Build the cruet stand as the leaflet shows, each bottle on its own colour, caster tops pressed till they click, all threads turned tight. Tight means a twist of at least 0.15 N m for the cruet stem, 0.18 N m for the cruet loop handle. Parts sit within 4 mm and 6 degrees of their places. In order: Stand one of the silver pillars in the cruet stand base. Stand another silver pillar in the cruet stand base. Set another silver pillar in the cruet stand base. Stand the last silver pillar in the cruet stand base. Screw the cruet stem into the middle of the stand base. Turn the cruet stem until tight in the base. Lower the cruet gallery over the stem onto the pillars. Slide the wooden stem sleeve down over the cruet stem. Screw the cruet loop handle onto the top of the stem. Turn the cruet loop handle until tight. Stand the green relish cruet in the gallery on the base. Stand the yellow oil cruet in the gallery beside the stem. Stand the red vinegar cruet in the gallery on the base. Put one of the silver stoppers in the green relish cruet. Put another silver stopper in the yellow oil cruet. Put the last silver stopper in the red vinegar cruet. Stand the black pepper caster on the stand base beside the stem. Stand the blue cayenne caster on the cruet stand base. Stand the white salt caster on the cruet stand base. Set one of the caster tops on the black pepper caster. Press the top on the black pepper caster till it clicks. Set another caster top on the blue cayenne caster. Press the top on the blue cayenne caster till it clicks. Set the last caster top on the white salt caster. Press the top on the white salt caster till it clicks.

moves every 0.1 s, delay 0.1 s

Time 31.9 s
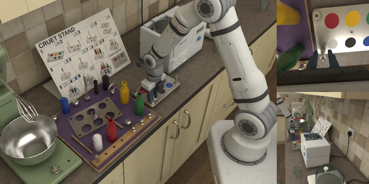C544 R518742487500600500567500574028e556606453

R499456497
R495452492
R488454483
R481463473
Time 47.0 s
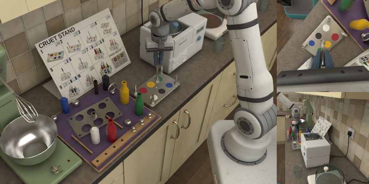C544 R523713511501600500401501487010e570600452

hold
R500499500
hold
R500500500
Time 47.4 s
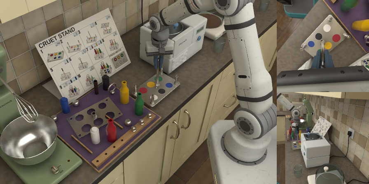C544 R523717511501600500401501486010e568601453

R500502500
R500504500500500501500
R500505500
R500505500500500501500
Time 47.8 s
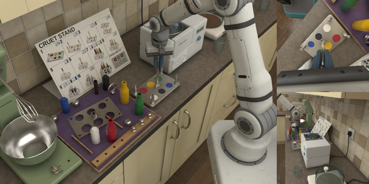C544 R523718511501600500401501486010e568601454

R500506500
R500505499
R500504500
R500503500
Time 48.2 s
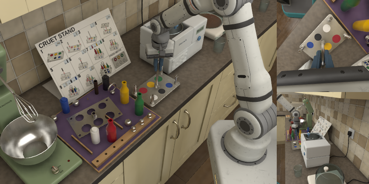C544 R523720511500600500401500486010e568602455

R500503500
R500499500
hold
hold
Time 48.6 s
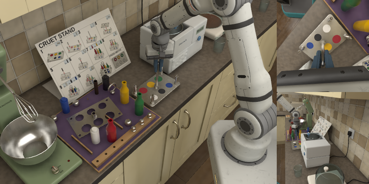C544 R523721511500600500401500486010e567602455

hold
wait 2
R500499501500523500500
R500499501500547500500
R500499501500559500500
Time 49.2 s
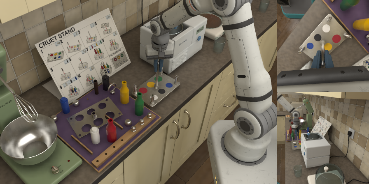C544 R523721511500600500400500498010e567602455

R500499501500560500500
R500499501501559500500
R500499501501559500500
R500499501501559500500
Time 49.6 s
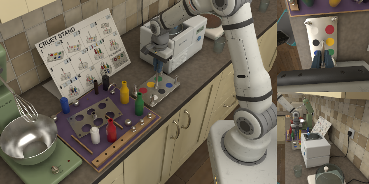C544 R523721511499600500432500574010e567602455

R501499501501560499500
R501499501501560499500
R501499501501559499500
R501499501501559499500
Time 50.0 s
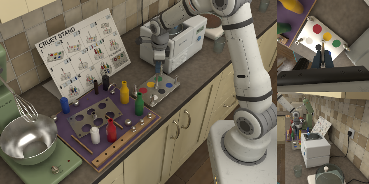C544 R523721511500600500512500599010e567602455

R501499501501559499500
R501499500501559499500
R502499500501559499500
R501499500501560499500
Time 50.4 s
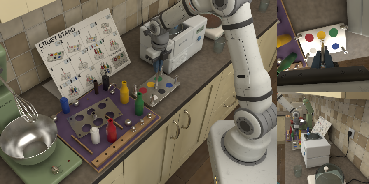C544 R523721511500600500582500557010e567602455

R501499500501560499500
R501499499500559499500
R501499499500559499500
R501499499500559499500
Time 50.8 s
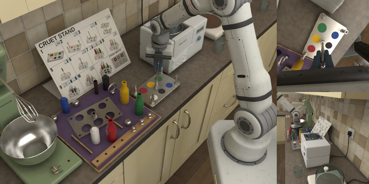C544 R523721511500600500597500475010e567602455

R500499499500560499500
R500499499500560499500
R500499499500559499500
R500499499500559499500
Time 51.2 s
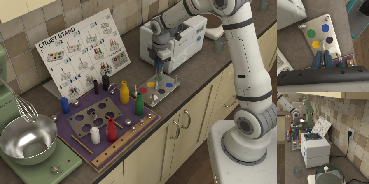C544 R523721511499600500544500410010e567602455

R500499499500559499500
R500499500500560499500
R499499500500556499500
R499499500500536499500
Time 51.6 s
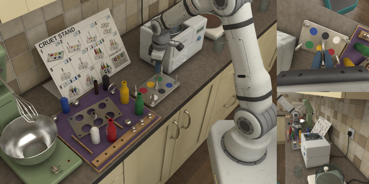C544 R523721511499600500462499408010e567602455

hold
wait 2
R500499500500500500500
hold
hold
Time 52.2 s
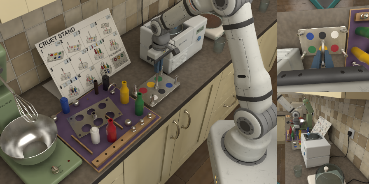C544 R523721511499600500434499425010e567602455

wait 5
R500500500500497500510
R500500500500491499500
R500500500499472499500
R500500500499454500500
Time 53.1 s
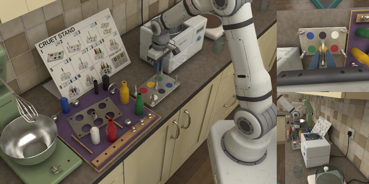C544 R523721511500600500439500421020e567602455

R500500500499444500500
R500500500500442500500
R500500500500442500500
R500500500499442500500
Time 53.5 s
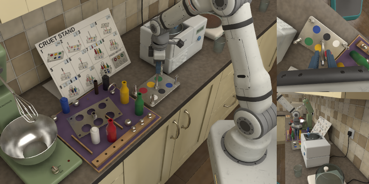C544 R523721511500600500508500400020e567602455

R500499500499442500500
R500500501500443500500
R500500500500443500500
R500500500499442500500
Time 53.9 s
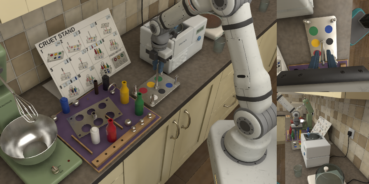C544 R523721511500600500579500438020e567602455

R500499500499442500500
R500500501500442500500
R500500500500442500500
R500500500500442500500
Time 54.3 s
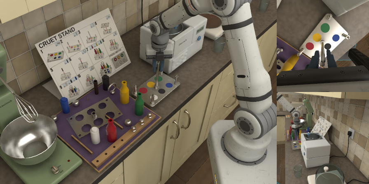C544 R523721511500600500599500517020e567602455

R500500500499442500500
R500499500499442500500
R500499500500442500500
R500500500500442500500
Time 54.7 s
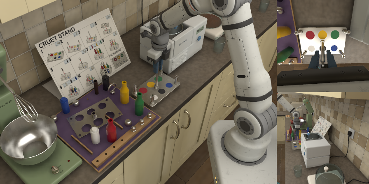C544 R523721511500600500553500585020e567602455

R500500500500442500500
R500500501500443500500
R500500500500443500500
R500500500500442500500
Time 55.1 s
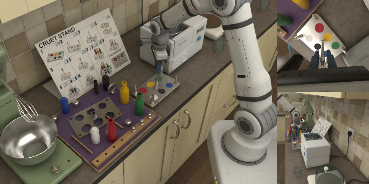C544 R523721511500600501473499596020e567602455

R500500500499442500500
R500500500499442500500
R500500500500442500500
R500499500500442500500
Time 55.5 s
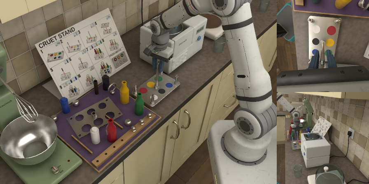C544 R523721511499600500410500545020e567602455

R500499500500442500500
R500500500499446500500
R500500500500466500500
R500500500500487500500
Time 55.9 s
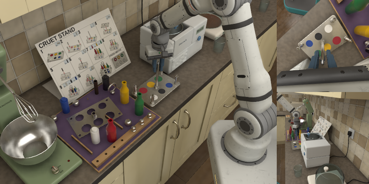C544 R523721511500600500406500465020e567602455

hold
hold
R500500500500503500480
R500500500500509500500
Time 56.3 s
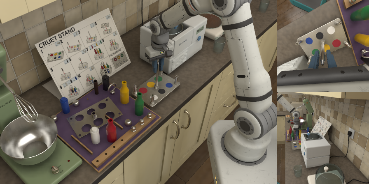C544 R523721511500600500411500454020e567602455

R500500500500527500500
R500500500500546500500
R500500500501556500500
R500500500501558500500
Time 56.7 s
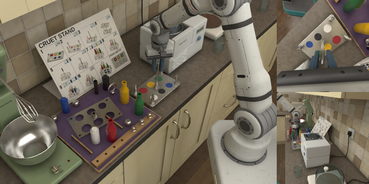C544 R523721511500600499401500490020e567602456

R500499500501558500500
R499499500500558500500
R499499500500558500500
R499499500501558500500
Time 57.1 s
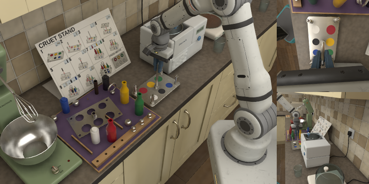C544 R523721511500600500426500567010e567602455

R499499501501558500500
R499499501501558500500
R499499501501558500500
R499499501501557500500
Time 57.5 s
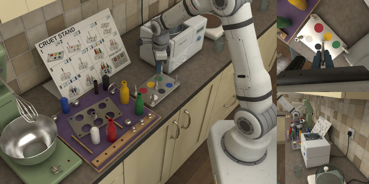C544 R523721511500600500500500600010e567602455

R499499501501557499500
R499499502501555499500
R499499502501543499500
R499499502501529499500
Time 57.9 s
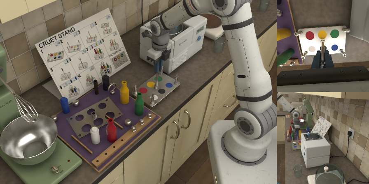C544 R523722511500600500573500569010e567602455

R499499502501521499500
R499499502501519499500
R500499502501519499500
R500499502501521499500
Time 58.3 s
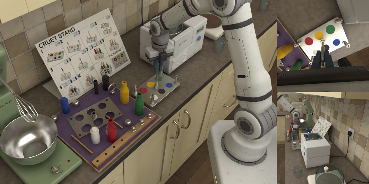C544 R523722511500600500592500538010e567602455

R500499502501534499500
R500499502501549499500
R500499502501556499500
R500499502501558499500
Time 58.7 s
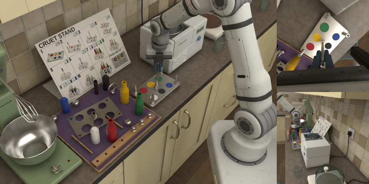C544 R523722511500600500600500490010e567602455

R500499502501558499500
R500499502500558499500
R501499502500558499500
R501499501500558499500
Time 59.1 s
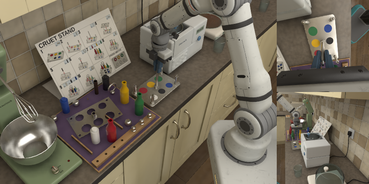C544 R523722511499600500560500420010e567602455

R501499501500558499500
R501499501500558499500
R501499501500558499500
R501499501500554499500
